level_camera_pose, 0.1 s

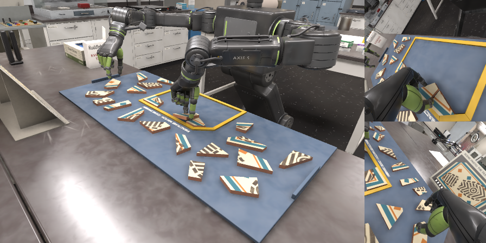R -256 315 925, 0 100 -1, -36 -1 -93, 31, tips 15 15 125, 14 79 125, 6 44 74, -10 40 66, -21 38 59. L 29 366 699, -1 98 -21, 29 -20 -94, 21, tips 16 -22 125, 15 -71 125, 6 -45 64, -10 -42 57, -22 -42 52. Base. Camera 399, 1 49 87, 100 -2 0
R436579481500600499464499407031t500500500i500500500m500500500r500500500l500500500 L507592425499598479529480406021t500500500i500500500m500500500r500500500l500500500 B500500500

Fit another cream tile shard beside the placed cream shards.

Rm500500499l500500499 L507592425499598479529480406018t499500500i500501500
